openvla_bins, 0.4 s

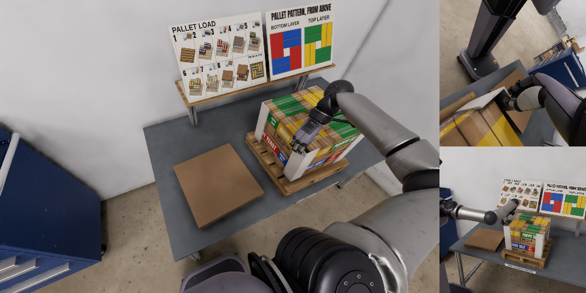R 278 11 600, 13 55 83, -80 55 -24, 0, tips 13 34 105, 18 47 105, 4 45 105, -11 42 102. Base. Head -23 53. Camera 788, 0 -60 -80

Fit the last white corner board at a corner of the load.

129 132 135 129 128 128 2 128 128 128 128 128 128 128 128 128 128 128 128 128 128 128 128 128
